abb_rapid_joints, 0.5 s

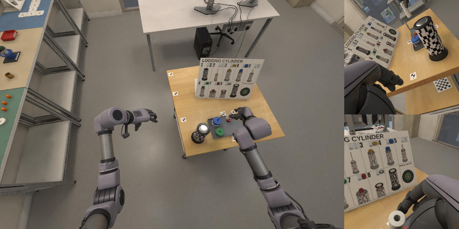R joints -12 27 117 2 -68 85, 453 -405 1120, 39 31 -87, 50 -86 -9, 8, tips 15 30 124, 22 62 125, 5 45 63, -12 43 55, -28 41 51. L joints 19 2 85 -143 91 113, 494 79 1103, 0 0 -100, -31 95 0, 96, tips 15 12 123, 26 -105 124, 5 -106 125, -16 -106 122, -40 -102 103. Torso joints 712. Base. Head -11 66. Camera 218 -12 1801, 40 -8 -91, -20 -98 0
T_ROB_R: MoveAbsJ [-12.4,26.5,117.3,1.7,-67.9,85.2], vmax, fine, tool0;
T_ROB_R: g_MoveTo 7.9;
T_ROB_R: Set_thumb [14.7,30.5,123.8];
T_ROB_R: Set_index [21.8,61.7,125.1];
T_ROB_R: Set_middle [5.0,45.0,62.8];
T_ROB_R: Set_ring [-11.8,43.2,55.5];
T_ROB_R: Set_little [-27.8,40.6,50.9];
T_ROB_L: MoveAbsJ [18.6,1.8,85.4,-143.3,90.8,112.8], vmax, fine, tool0;
T_ROB_L: g_MoveTo 96.0;
T_ROB_L: Set_thumb [15.0,12.0,123.1];
T_ROB_L: Set_index [25.9,-105.5,124.4];
T_ROB_L: Set_middle [5.0,-106.3,125.3];
T_ROB_L: Set_ring [-16.1,-106.3,121.7];
T_ROB_L: Set_little [-39.7,-102.1,103.2];
Set_torso [711.5];
Set_base [0.0,0.0,0.0];
Set_head [-11.4,65.8];

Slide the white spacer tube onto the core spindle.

T_ROB_R: MoveAbsJ [-4.6,20.5,111.3,-0.4,-69.2,79.5], vmax, fine, tool0;
T_ROB_R: g_MoveTo 0.0;
T_ROB_R: Set_thumb [19.8,52.3,115.9];
T_ROB_R: Set_index [19.7,41.2,116.9];
T_ROB_R: Set_middle [5.0,44.8,63.3];
T_ROB_R: Set_ring [-11.6,42.6,55.8];
T_ROB_R: Set_little [-27.7,40.7,50.9];
T_ROB_L: MoveAbsJ [18.7,1.8,85.4,-143.2,90.8,112.8], vmax, fine, tool0;
T_ROB_L: Set_thumb [15.0,11.9,123.1];
T_ROB_L: Set_index [25.9,-105.4,124.4];
T_ROB_L: Set_middle [5.0,-106.2,125.3];
Set_base [0.1,-0.1,0.0];
